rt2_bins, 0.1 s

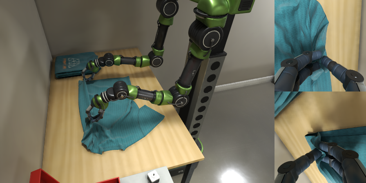R 660 -274 860, 59 6 -81, -78 31 -54, 0, tips 0 -5 144, 12 5 147, -12 4 145. L 651 194 920, 46 5 -89, 87 -20 44, 0, tips 0 9 146, 12 -5 146, -12 -3 146. Base. Camera 627 953 1716, -22 -74 -64, -96 28 1

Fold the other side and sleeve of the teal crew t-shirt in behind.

0 128 128 128 128 128 128 255 128 128 128 128 128 128 128 128 128 122 128 124 128 125 128 255 128 128 128 128 128 128 128 128 128 128 128 128
